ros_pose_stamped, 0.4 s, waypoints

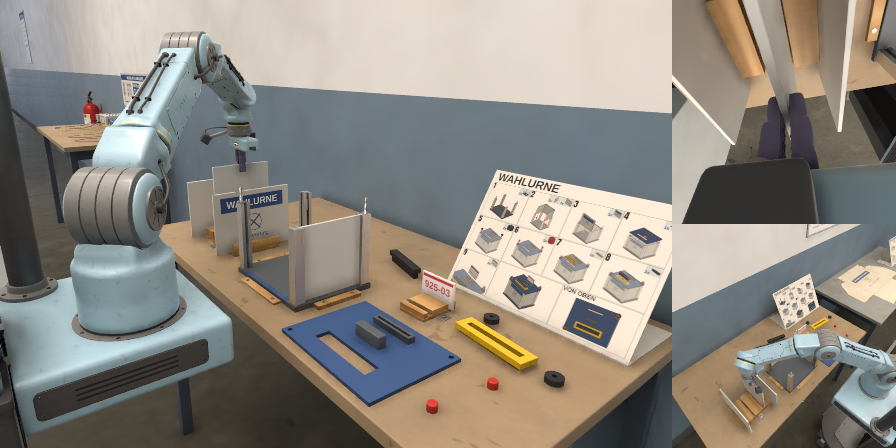R 501 494 1030, 0 0 -100, -1 -100 0, 5. Camera -97 -738 1297, 58 76 -31, 80 -60 1
pose: {position: {x: 0.5009, y: 0.4936, z: 1.0304}, orientation: {x: -1.000, y: 0.004, z: -0.001, w: 0.002}}
gripper: {position: 0.0051}

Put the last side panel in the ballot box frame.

pose: {position: {x: 0.5010, y: 0.4788, z: 1.1222}, orientation: {x: -1.000, y: 0.004, z: 0.000, w: 0.003}}
gripper: {position: 0.0000}
